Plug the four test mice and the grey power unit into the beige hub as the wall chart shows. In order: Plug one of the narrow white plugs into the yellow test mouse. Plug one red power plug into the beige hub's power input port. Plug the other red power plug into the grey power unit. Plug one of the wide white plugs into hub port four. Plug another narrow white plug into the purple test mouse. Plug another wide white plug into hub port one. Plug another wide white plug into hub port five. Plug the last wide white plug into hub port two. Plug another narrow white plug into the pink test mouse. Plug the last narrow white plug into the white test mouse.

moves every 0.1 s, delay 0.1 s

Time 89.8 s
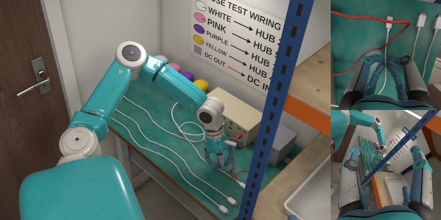C543 R553659327483515597598509515126t500427623i572500623m500572623r428500623e552709233 L544745444522596482509480402015t500514623i515500624m500486624r486500624e472667481

L500506499t500495499i494500499m500507499r507500499
L499506500t500495500i494500499m500506499r506500499
L499506500i495500500m500505500r506500500
L499505500t500495500i495500500m500505499
L500503500t500496499i497500499m500503498r504500498
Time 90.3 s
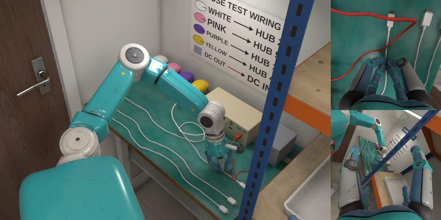C543 R553659327483515597598509516126t500427623i572500623m500572623r428500623e552709233 L545749444521596483509480402003t500508624i508500624m500492624r492500624e473669480

L499502500t500494497i492500496m500509496r509500495
L496502502t500481488i473500481m500527481r528500480
L491501505t500470474i460500459m500541459r541500458
L485500510t500464462i456500440m500544439r544500438
L480500514t500465463
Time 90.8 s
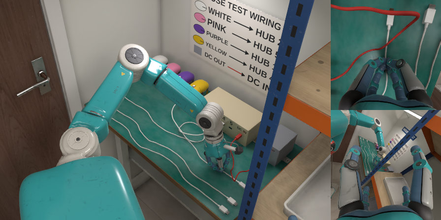C543 R553659327483515597598509516126t500427623i572500623m500572623r428500623e552709233 L544751444522596483509480402000t500505623i505500623m500494624r495500624e472669481

L477500515t500466464i458500441m500544440
L476500515r544500439
L476500515
L477500516e477496504
L477500516t500467465
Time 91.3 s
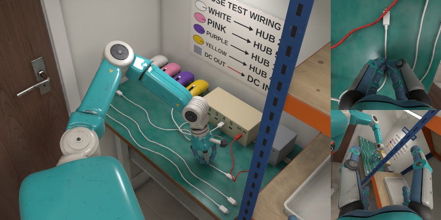C543 R553659327483515597598509516126t500427623i572500623m500572623r428500623e552709233 L532751452522596483509480402000t500504622i505500623m500494623r495500624e459669485

L478500515
L482500511
L487500508
L492500504
hold
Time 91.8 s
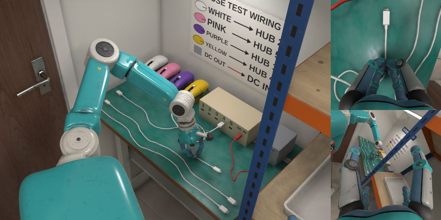C543 R553659327483515597598509516126t500427623i572500623m500572623r428500623e552709233 L523751459522596483509480402000t500504622i505500623m500494623r495500624e449668486

hold
hold
L500493500t500470470i460500449m500542448r542500447
L502486499t500487487i476500476m500526475r526500474
L507479495t500510499i505500496m500497495r497500495
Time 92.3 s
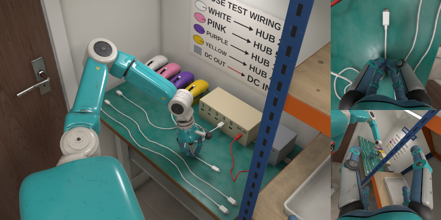C543 R553659327483515597598509516126t500427623i572500623m500572623r428500623e552709233 L522749459521596483509480402000t500504622i505500623m500494623r495500624e448667486

L512477490501500500500t500519502i519500501m500482500r481500500
L518481486501501501500i518500502m500479501r479500501
L522488483t500511502m500484503r483500503
L523496482500501500500m500494501r493500501
L519504483500501500500r499500500e527499494
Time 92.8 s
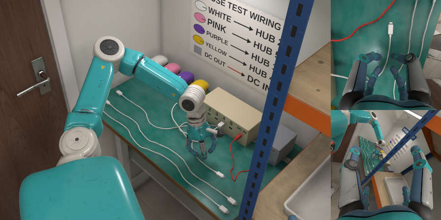C543 R553659327483515598598509515126t500427623i572500623m500572623r428500623e552709233 L531741453520596483509481402034t500524623i522500623m500476623r476500623e455665485

L514507487
L508507491
L503504495
hold
hold
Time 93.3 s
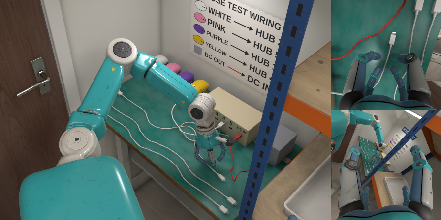C543 R553659327483515597598509515126t500427623i572500623m500572623r428500623e552709233 L537744447520597483508481402035t500524623i524500623m500476623r476500623e464665483

hold
L502499496500504500500
L505499490500507500500
L508499486501509500500
L509499484501511500500
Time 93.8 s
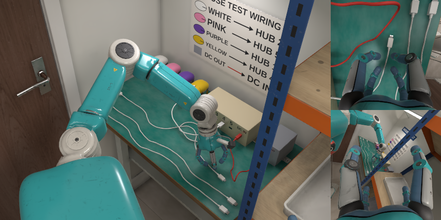C543 R553659327483515597598509515126t500427623i572500623m500572623r428500623e552709233 L538744445519597482501482402035t500524623i524500623m500476623r476500623e466666482

L508498486500510500500
L505498489499507500500
L502499494500504500500
hold
hold
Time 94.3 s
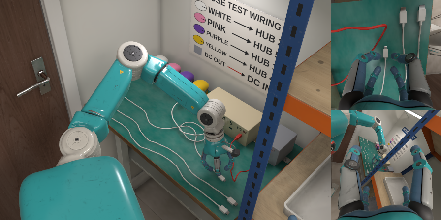C543 R553659327483515597598509515126t500427623i572500623m500572623r428500623e552709233 L542744439516597480488482402035t500524623i524500623m500476623r476500623e472667480

hold
L501505498502501502500
L503511496504502503500
L503514496504501503500
L501512498
L500506500501500500500
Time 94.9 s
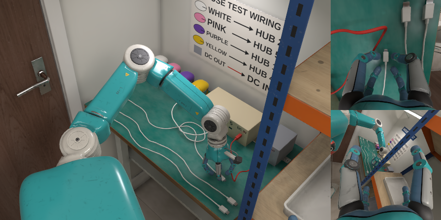C543 R553659327483515597598509515126t500427623i572500623m500572623r428500623e552709233 L543749438512598484487486402035t500524623i524500623m500476623r476500623e477668478

hold
L499500499
hold
Lt500496500i496500500m500503500r503500500
L499500500t500495500i495500500m500504500r504500500
L499500501t500495500i495500500m500504500
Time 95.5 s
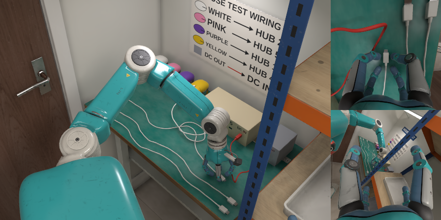C543 R553659327483515597598509516126t500427623i572500623m500572623r428500623e552709233 L543750438512598485487487402031t500522623i522500623m500477623r477500623e478669478

L499500500t500495500i495500500m500504500r504500500
L500500499t500495500i495500500m500504501r504500501
Lt500495500i495500500m500504501
Lt500495500i495500500m500504500r504500500
Lt500495500i495500500m500505500r505500500
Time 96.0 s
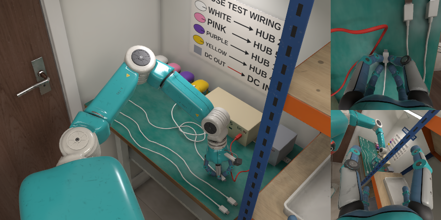C543 R553659327483515597598509516126t500427623i572500623m500572623r428500623e552709233 L543750438512598485487487402018t500515623i516500623m500483623r482500623e478669478

L499501499t500500499i500500499m500506500r505500500
Lt500501499i500500499m500505500r505500500
Lm500506500r505500500
L499501500m500506500r505500500
Lm500500499r505500500
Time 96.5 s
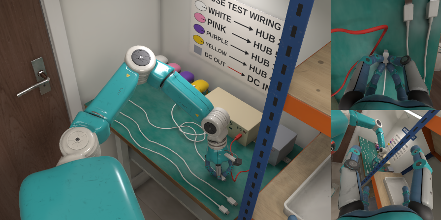C543 R553659327483515597598509516126t500427623i572500623m500572623r428500623e552709233 L543750438512598485487487402012t500515623i515500623m500489624r489500623e478669478

Lt500494497i491500496m500510494r510500495
Lt500493497
hold
Li491500496m500509496
Lt500495497i489500495m500510495r510500494
Lt500494497i488500494m500512494r511500493
L499499499t500493496i487500493m500513493r512500492
L499492498501500500500t500492496i486500492m500514492r513500492
L499481497502500499500t500491495i484500491m500515491r514500491
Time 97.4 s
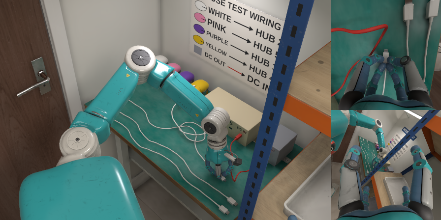C543 R553659327483515597598509516126t500427623i572500623m500572623r428500623e552709233 L543750438512598485487487402007t500512622i514500623m500492622r492500622e478669478

L497467494505498496500t500490495i483500491m500516490r515500490e494478496
L495459489509496494500t500489494i482500490m500517489r516500489
L496456482511495492500t500488494i481500489m500518488r517500489
L500456475510494491500t500487493i480500488m500519487r519500487
L503459469505493492500i479500487m500521486
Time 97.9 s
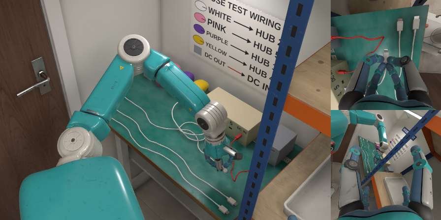C543 R553659327483515597598509516126t500427623i572500623m500572623r428500623e552709233 L542732433523597500492502400006t500512622i514500623m500492622r492500622e476658476

L503464470500491494500t500486491i477500486m500522485r521500485
L489476490498487496500e491485497
L473486514498484497500t500484490i476500484m500523483r523500483e470490510
L463494530499483497500i475500483m500524482r524500482
L461500536500483497500t500483489i474500482m500525481r525500481
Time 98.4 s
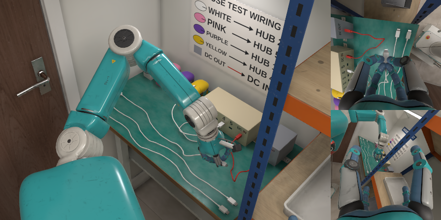C543 R553659327483515597598509516126t500427623i572500623m500572623r428500623e552709233 L536718429531595507516502401006t500512622i514500623m500493622r493500622e472648473

L461502538500483497500t500482488i473500481m500526480r525500480
L461503539500483498500t500481488i472500480m500527479r526500479
L461504540500483499500t500480487i471500479m500528478r527500478
L462504540500483499500i470500478m500529477r528500477
L463504540500482499500t500479486i469500477m500529476r529500476
